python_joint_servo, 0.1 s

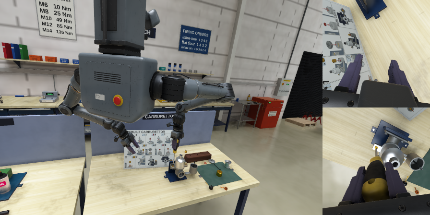R joints 88 43 -123 118 -60 -16 -96, 354 -218 297, 0 0 -100, 97 -24 0, 34. L joints 12 50 -73 123 -13 -41 5, 262 56 235, 30 -50 -81, -95 -6 -31, 50. Torso joints 759. Base. Camera -579 -428 841, 90 33 -27, 37 -93 9
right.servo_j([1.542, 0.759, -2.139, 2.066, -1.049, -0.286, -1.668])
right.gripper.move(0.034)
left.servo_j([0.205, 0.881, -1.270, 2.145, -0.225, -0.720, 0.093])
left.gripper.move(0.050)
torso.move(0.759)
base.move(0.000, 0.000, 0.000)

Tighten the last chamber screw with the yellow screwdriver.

right.servo_j([1.549, 0.748, -2.163, 2.058, -1.026, -0.286, -1.948])
right.gripper.move(0.000)
